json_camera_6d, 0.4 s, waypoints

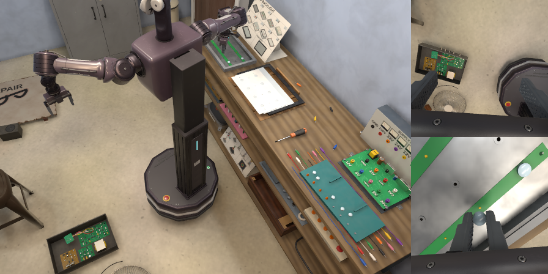R 126 -601 2272, -2 62 78, -25 76 -61, 17. L -788 -159 1794, -2 62 78, 75 -51 42, 110. Base. Camera 2223, 2 -62 -78
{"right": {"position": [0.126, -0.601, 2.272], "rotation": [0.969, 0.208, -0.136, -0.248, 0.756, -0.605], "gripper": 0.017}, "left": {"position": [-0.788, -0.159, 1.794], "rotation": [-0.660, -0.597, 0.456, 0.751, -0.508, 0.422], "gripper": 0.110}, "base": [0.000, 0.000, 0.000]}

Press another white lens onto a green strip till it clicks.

{"right": {"position": [0.127, -0.589, 2.284], "rotation": [0.973, 0.190, -0.128, -0.228, 0.764, -0.603], "gripper": 0.009}, "left": {"position": [-0.788, -0.159, 1.794], "rotation": [-0.660, -0.598, 0.455, 0.751, -0.508, 0.421], "gripper": 0.110}, "base": [0.000, 0.000, 0.001]}
